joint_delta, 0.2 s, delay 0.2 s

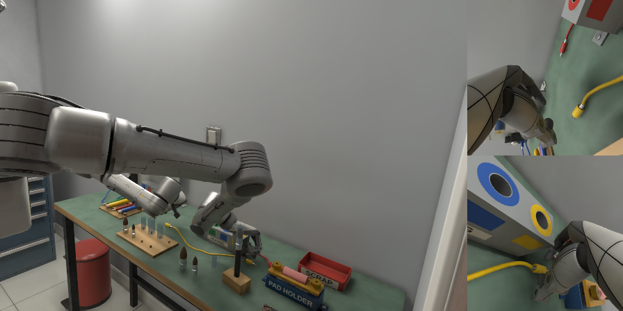R joints 72 40 -111 90 39 -77 107, 684 -269 18, -11 -36 -93, 92 -40 5, 14, tips 16 30 122, 18 72 124, 7 47 80, -11 44 71. L joints 57 24 -84 87 14 -105 68, 667 133 75, 1 67 -74, -100 -4 -5, 13, tips 16 -30 122, 18 -71 123, 7 -47 80, -10 -44 71. Torso joints 809. Base. Camera -40 -706 567, 79 58 -22, 60 -80 6

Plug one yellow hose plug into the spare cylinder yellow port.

R486491498483490508504501t500500500i500499500m499500500r500500501 L500500500499500500500501t500500500i500500500m500499500r500500499 B500500500
